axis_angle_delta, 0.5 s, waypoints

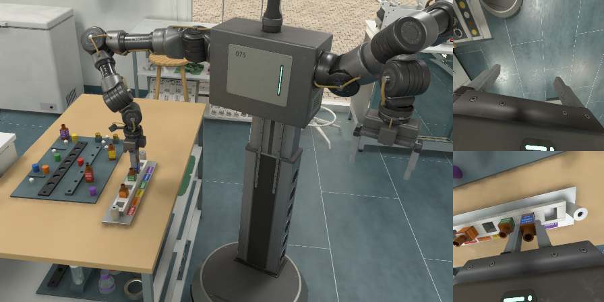R 238 -436 84, 0 0 -100, -93 -38 0, 27. L 436 437 481, 0 0 -100, 0 100 0, 110. Base. Camera 1307 474 990, -77 -37 -52, -46 89 4

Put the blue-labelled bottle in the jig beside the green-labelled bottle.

right position: -0.1 0.0 -2.3; rotation: 0.50 0.19 -0.85 0.6; gripper: 1.8
left position: 0.0 0.0 0.0
